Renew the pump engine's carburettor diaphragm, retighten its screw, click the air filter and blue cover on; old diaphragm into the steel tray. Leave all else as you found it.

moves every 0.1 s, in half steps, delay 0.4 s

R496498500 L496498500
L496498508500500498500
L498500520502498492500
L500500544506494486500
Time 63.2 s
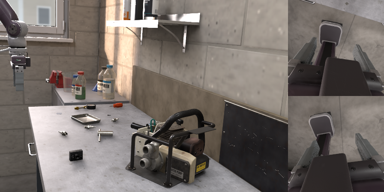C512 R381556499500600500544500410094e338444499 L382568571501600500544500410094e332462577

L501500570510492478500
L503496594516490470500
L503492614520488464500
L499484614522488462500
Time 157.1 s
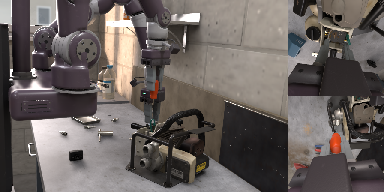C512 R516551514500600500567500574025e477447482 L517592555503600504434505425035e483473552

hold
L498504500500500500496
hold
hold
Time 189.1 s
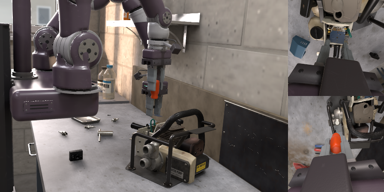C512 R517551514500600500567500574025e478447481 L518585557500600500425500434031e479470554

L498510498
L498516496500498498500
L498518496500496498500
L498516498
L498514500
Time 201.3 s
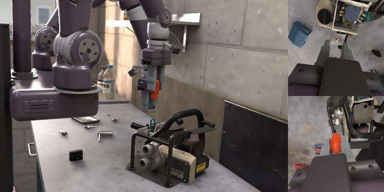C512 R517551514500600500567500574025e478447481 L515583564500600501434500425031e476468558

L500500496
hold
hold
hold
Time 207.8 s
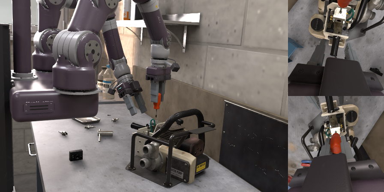C512 R521569553500600500565500576025e492466512 L505587568544582463435501424050e454477573

R500498494 L498498496
hold
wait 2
R498500498500484500500
R498500496500466500500
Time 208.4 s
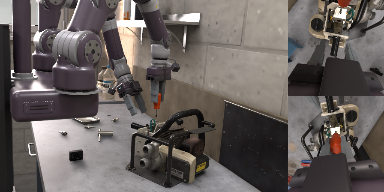C512 R522569553500600500565500576025e492466511 L505587567544582463435501424050e454477573

R500500496500444500500
R502500494500428500500
R502500494500422500500
R500502494500420500500
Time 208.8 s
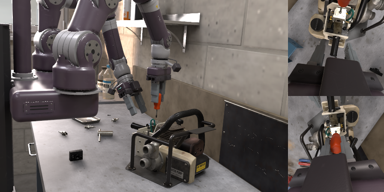C512 R522570553500600500555500583025e492466511 L505587567544582463435501424050e454477573

R500502494500418500500
R500500494500420500500
R500500496500422500500
R500502496500428500500
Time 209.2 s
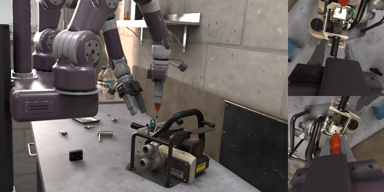C512 R522570552500600500501500600025e492466511 L505587567544582463435501424050e454477573

R500504496500450500500
R500504496502474500500
R500504496502490500500
R498504498
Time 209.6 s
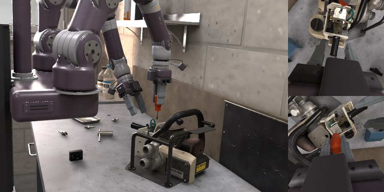C512 R522571552500600499445500583025e493466511 L505587567544582463435501424050e454477573

R498504498500500498500
R498504498500508498500
R500504498500546500500
R500504498500586502500
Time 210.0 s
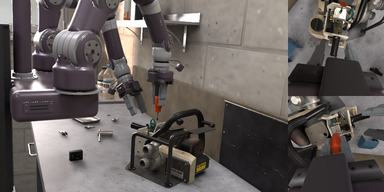C512 R523572551500600500435500576025e493467511 L505587567544582463435501424050e454477573

R500504498500606500500
R498504498500610500500
R498504498500610498500
R500504498500610500500
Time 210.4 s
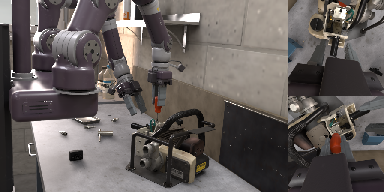C512 R523572551500600500463500593025e493467512 L505587567544582463435501424050e454477573

R500504498500612500500
R498504496500610500500
R498504496500610500500
R498504496500610500500
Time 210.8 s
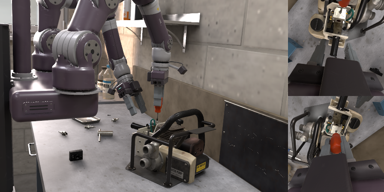C512 R523572551500600500544500590025e493467512 L505587567544582463435501424050e454477573

R498504496500610500500
R498504496500610500500
R498504496500612500500
R498504496500612500500
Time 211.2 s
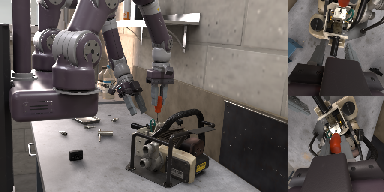C512 R523572552500600500596500529025e493467512 L505587567544582463435501424050e454477573

R498504496500610500500
R498504496500610500500
R498504496500610500500
R498504496500610500500
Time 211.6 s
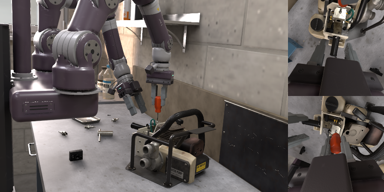C512 R523572552500600500586500448025e493467512 L505587567544582463435501424050e454477573

R498504496502610500500
R498504496502610500500
R498504496500610500500
R498504498500610500500
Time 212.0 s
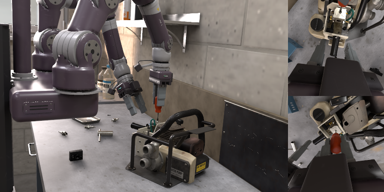C512 R523572552500600500520500402025e493467512 L505587567544582463435501424050e454477573

R498504498500610500500
R498504496502612500500
R498504496502612500500
R498504498500610500500
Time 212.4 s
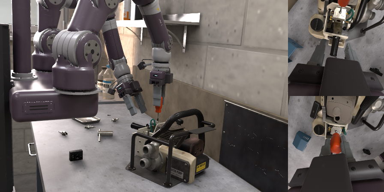C512 R523572552500600500442500418025e493467512 L505587567544582463435501424050e454477573

R498504498500610500500
R498504498500602500500
R498504498500564500500
R498504498500524500500
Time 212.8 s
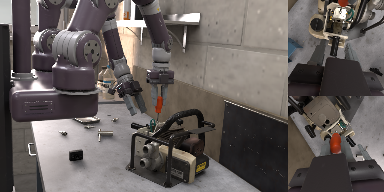C512 R523572551500600500401500488025e493467512 L505587567544582463435501424050e454477573

hold
hold
R498498498
R498494498502492500500
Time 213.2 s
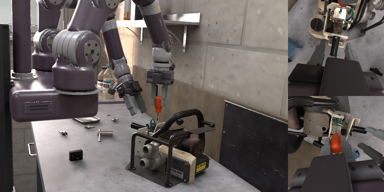C512 R523572551500600500407500536025e493467512 L505587567544582463435501424050e454477573

R498492498500454500500
R498494496500414500500
R498498496500396500500
R498498498500392500500
R498498498500392500500
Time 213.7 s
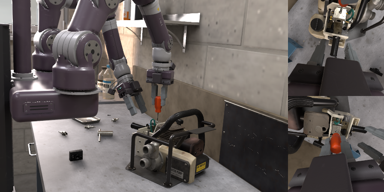C512 R523572552500600500404500529025e493467511 L505587567544582463435501424050e454477573

R498498498500392500500
R498498498500392500500
R498498498500392500500
R498500498500392500500
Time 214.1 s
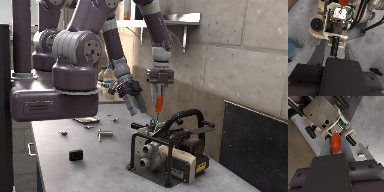C512 R523572551500600500411500454025e493467511 L505587567544582463435501424050e454477573

R500500498500392500500
R500498498500392500500
R498498498498392500500
R498498498498392500500
